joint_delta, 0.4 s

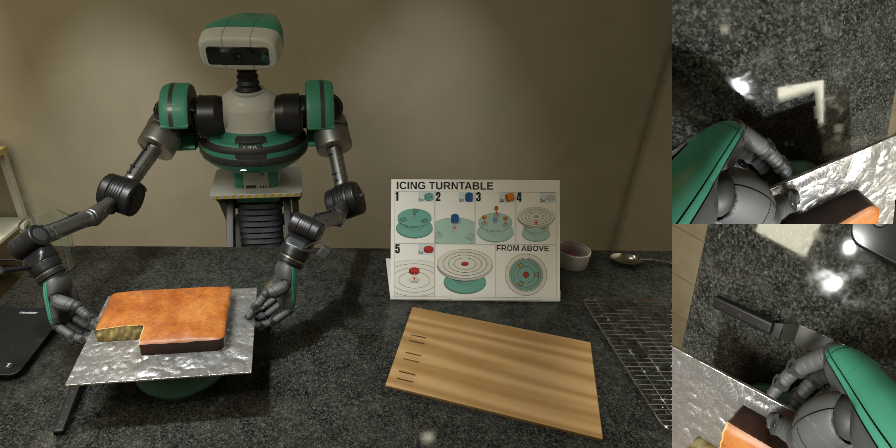R joints 57 22 -3 47 51 -85 94, 682 -282 110, 39 88 -26, 13 -34 -93, 6, tips 17 39 124, 28 62 126, 3 57 125, -13 54 121, -26 54 109. L joints 49 10 -27 72 43 -72 138, 673 31 109, 53 -82 -23, -7 -31 95, 5, tips 15 -39 123, 19 -60 125, 4 -57 125, -13 -54 122, -28 -56 109. Torso joints 323. Base. Camera 1527 146 787, -88 6 -48, 7 100 0

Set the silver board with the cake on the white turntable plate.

R501501500499500500499515t499491500i494503499m500508500r500510500l499513500 L499501500501500499500515t500508501i501495501m500493500r500490500l500489500 B500500500
